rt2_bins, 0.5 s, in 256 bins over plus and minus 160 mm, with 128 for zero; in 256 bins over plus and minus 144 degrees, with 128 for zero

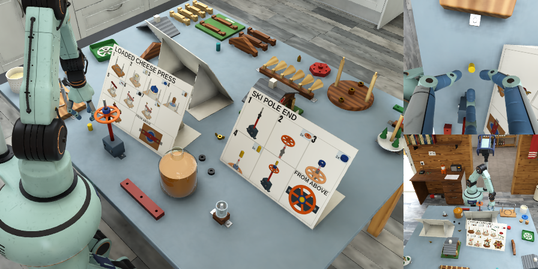R 264 286 83, 0 -1 -100, 91 -41 0, 40, tips 0 -28 147, 24 14 146, -24 14 147. Base. Camera -299 -893 1169, 51 50 -70, 70 -72 0

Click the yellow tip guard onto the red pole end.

0 129 128 119 128 128 128 184 128 128 128 128 128 128 128 128 128 128 128 128
